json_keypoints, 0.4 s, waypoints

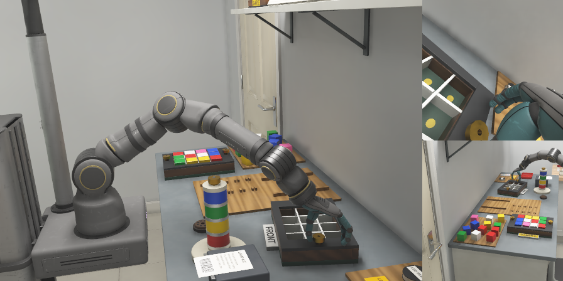R 592 -258 976, 0 0 -100, 94 -35 0, 62, tips 13 2 105, 18 77 106, 4 77 106. Base. Camera 223 -1111 1493, 13 95 -28, 99 -16 -7
{"arm": {"points": [591.7, -258.1, 1096.3, 553.4, -243.6, 976.2, 630.3, -272.3, 976.3], "thumb": [12.6, 2.1, 104.6], "index": [18.3, 76.9, 105.9], "middle": [3.8, 76.7, 105.7]}, "base": [0.0, 0.0, 0.000]}

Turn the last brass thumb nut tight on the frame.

{"arm": {"points": [580.2, -247.4, 1096.2, 541.2, -232.6, 976.3, 618.7, -261.4, 976.1], "thumb": [12.4, 2.2, 104.5], "index": [18.2, 76.3, 105.8], "middle": [3.8, 76.1, 105.7]}, "base": [0.0, -0.2, 0.000]}
